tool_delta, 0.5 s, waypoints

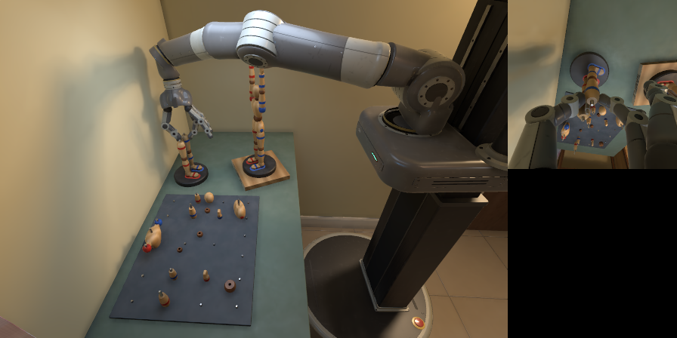R -284 506 841, 5 98 -17, 98 -1 20, 20, tips 0 -24 175, 30 97 176, 0 20 178, -30 95 176. Base. Camera 692, -2 63 78, 100 4 0

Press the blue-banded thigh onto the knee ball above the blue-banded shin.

R502500512500500500485t500521491i500499500m500468484r500500500 B500500500
